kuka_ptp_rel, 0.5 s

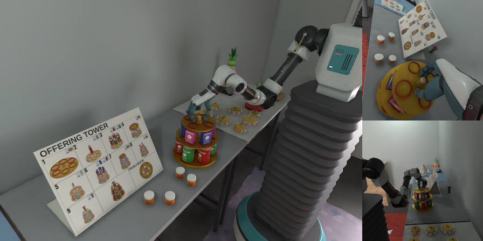R joints 23 11 98 -4 -88 24, 539 -338 205, 0 2 -100, 90 -43 -1, 39, tips 15 20 124, 23 74 125, 6 74 125, -10 41 64, -21 39 57. Torso joints 446. Base. Camera 1208 293 721, -57 -65 -50, -77 64 6

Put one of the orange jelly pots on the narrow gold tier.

PTP_REL {A1 1.73, A2 0.59, A3 1.78, A4 0.97, A5 -3.37, A6 -0.78}
GRIP(35.7)
SET_thumb({thumb_x -0.3, thumb_y 1.9, thumb_z -0.1})
SET_index({index_x 1.0, index_y -2.6, index_z 0.0})
SET_middle({middle_x -0.5, middle_y -1.4, middle_z -0.4})
SET_ring({ring_x 0.0, ring_y 0.1, ring_z 0.7})
SET_little({little_x -0.5, little_y 0.1, little_z 1.1})
